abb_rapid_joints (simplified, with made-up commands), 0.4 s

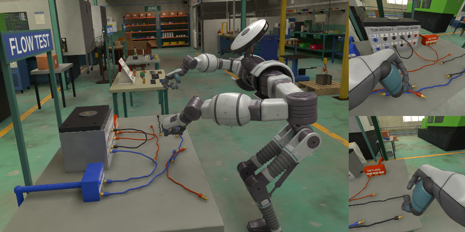R joints 141 100 -97 132 -105 54 -106, 600 -405 199, 23 50 -84, 91 -42 0, 10, tips 24 37 133, 26 80 135, 9 54 93. L joints 119 86 -89 118 -74 41 -155, 642 321 115, -11 -56 -82, -98 18 1, 0, tips 24 -48 133, 28 -65 135, 9 -55 86. Torso joints 315. Base. Camera 756 1872 667, -7 -96 -28, -99 9 -5
T_ROB_R: MoveAbsJ [141.3,99.5,-97.2,131.9,-105.2,54.5,-106.3], v10, fine, tool0;
T_ROB_R: g_MoveTo 9.6;
T_ROB_R: Set_thumb [24.2,37.0,133.4];
T_ROB_R: Set_index [26.0,79.6,135.2];
T_ROB_R: Set_middle [8.8,54.4,93.5];
T_ROB_L: MoveAbsJ [119.0,85.9,-88.6,117.9,-74.5,40.5,-155.0], v10, fine, tool0;
T_ROB_L: g_MoveTo 0.0;
T_ROB_L: Set_thumb [23.9,-48.0,132.8];
T_ROB_L: Set_index [27.8,-65.0,135.2];
T_ROB_L: Set_middle [8.8,-54.8,85.9];
Set_torso [315.4];
Set_base [0.0,0.0,0.0];

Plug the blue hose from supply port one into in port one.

T_ROB_R: g_MoveTo 10.1;
T_ROB_R: Set_thumb [24.3,36.8,132.8];
T_ROB_R: Set_index [25.8,79.4,135.2];
T_ROB_R: Set_middle [8.8,54.7,94.1];
T_ROB_L: MoveAbsJ [117.7,86.1,-89.1,118.0,-74.7,39.1,-155.8], v40, fine, tool0;
T_ROB_L: g_MoveTo 10.5;
T_ROB_L: Set_thumb [23.7,-36.1,133.5];
T_ROB_L: Set_index [25.7,-80.4,135.7];
T_ROB_L: Set_middle [8.8,-53.8,91.5];
